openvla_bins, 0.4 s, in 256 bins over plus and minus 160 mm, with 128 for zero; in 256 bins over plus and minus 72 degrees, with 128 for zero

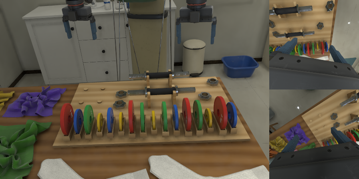R -227 -231 998, 7 84 54, 95 11 -29, 110. L 230 -186 877, 10 87 49, 94 8 -34, 110. Camera 613, -7 -84 -54

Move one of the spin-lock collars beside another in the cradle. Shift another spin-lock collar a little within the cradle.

128 128 128 128 128 128 255 126 134 130 129 124 127 255
